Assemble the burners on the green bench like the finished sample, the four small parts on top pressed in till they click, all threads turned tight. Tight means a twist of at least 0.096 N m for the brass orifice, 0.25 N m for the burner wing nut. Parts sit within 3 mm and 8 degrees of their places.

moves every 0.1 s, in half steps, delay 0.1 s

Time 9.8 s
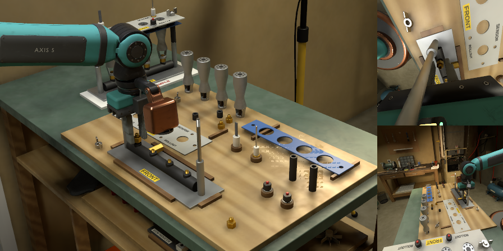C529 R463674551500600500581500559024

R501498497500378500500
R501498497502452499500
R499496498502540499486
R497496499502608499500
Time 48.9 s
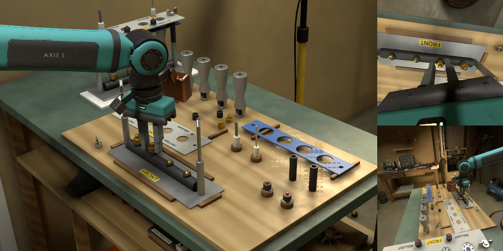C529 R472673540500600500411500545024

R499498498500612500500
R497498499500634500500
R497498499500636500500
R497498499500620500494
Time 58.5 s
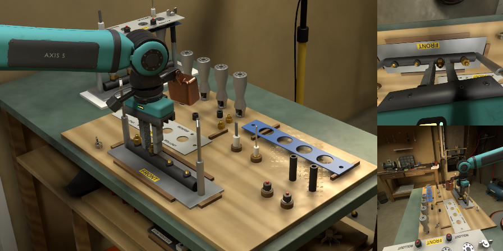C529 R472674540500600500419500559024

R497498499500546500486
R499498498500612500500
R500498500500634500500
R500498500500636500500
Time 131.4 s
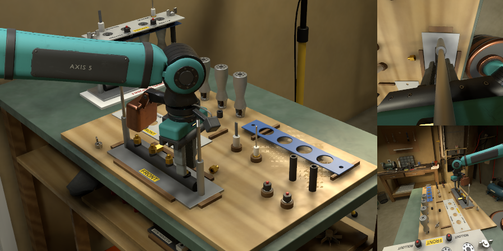C529 R491674517500600500450500413024

R498496501500546500486
R497498499500612500500
R497498499500634500500
R497498499500636500500
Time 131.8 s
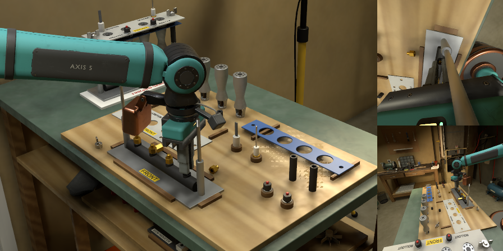C529 R491674517500600500456500410010

R498496501500628500500
R498498501499590498500
hold
R497498499
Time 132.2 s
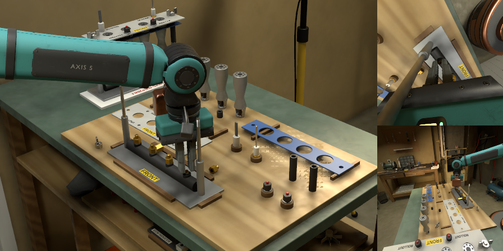C529 R491674517500600500403500476010

hold
hold
R499498498502502499514
R497498499500498500500
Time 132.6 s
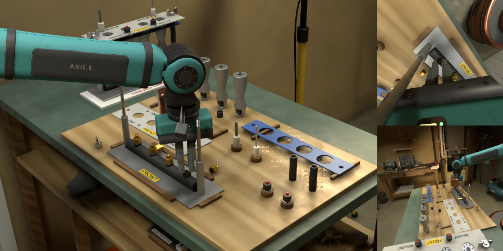C529 R491674517500600500402500480010

R497498499500468500500
R498496501500432500500
R498496501500406500500
R498496501500398500500
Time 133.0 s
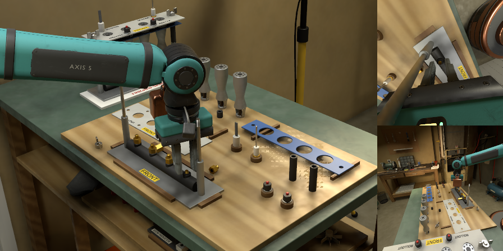C529 R491674517500600500409500458024

R498498501500398500500
R500498500500398500500
R499498498500396500500
R497498499500410500500
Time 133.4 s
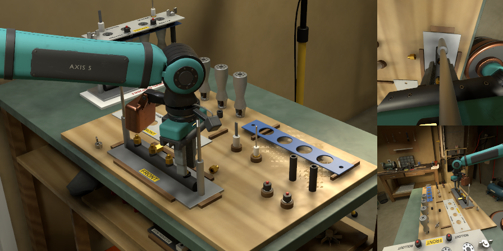C529 R492674517500600500452500412024

R497498499500478500500
R498498501500558500486
R498498501500616500500
R498498501500634500500
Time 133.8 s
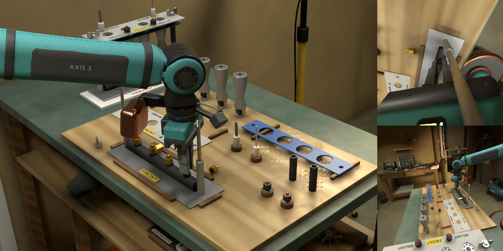C529 R492674517500600500456500410010

R497498499500636500500
R497496499500620500500
R497496499500544500500
R497496499500460500514
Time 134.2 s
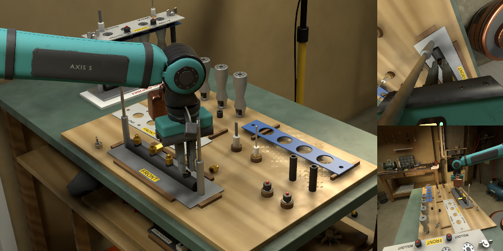C529 R491674517500600500406500467010

R497498499500420500500
R497498499500428500500
R498498501500446500500
R498498501500454500500
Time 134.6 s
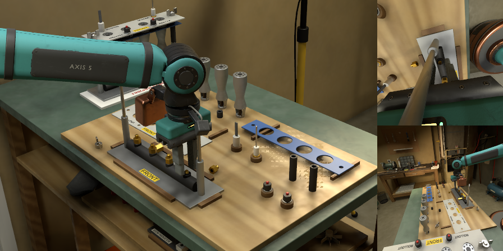C529 R491674517500600500425500434024

R498498501500456500500
R499498498500452500500
R499498498500428500500
R497498499500408500500
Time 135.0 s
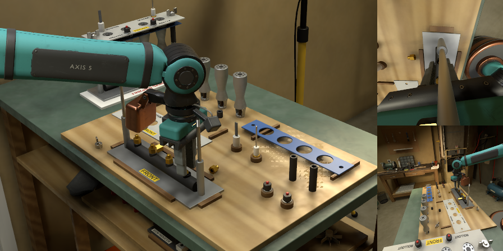C529 R491674517500600500447500415024

R498498501500458500500
R498498501500540500486
R498498501500608500500
R498498501500632500500
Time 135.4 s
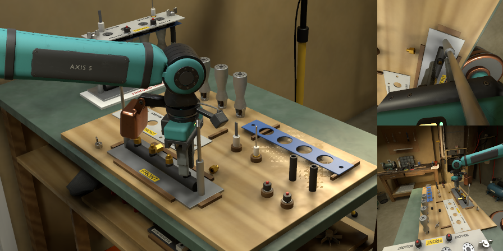C529 R491674517500600500458500409012

R497496499500636500500
R497496499500626500500
R497498499500552500500
R497498499500462500514
